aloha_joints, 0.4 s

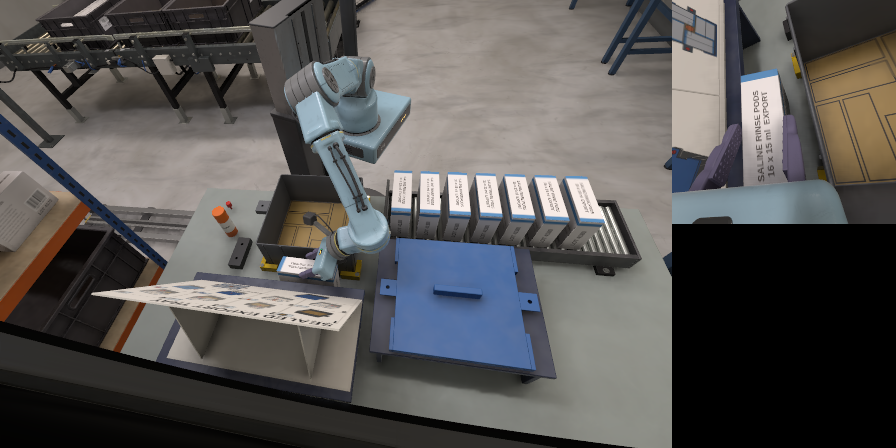R joints 77 60 33 82 -113 103 -61, 240 -582 132, -71 -35 -61, -33 93 -15, 48. Torso joints 533. Base. Camera 569 -849 813, -38 46 -80, 85 51 -12
[1.345, 1.054, 0.580, 1.427, -1.976, 1.805, -1.073, 0.66, 0.533, 0.000, 0.000, 0.000]

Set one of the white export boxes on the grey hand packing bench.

[1.355, 1.050, 0.576, 1.431, -1.973, 1.798, -1.072, 0.54, 0.533, 0.000, 0.000, 0.000]
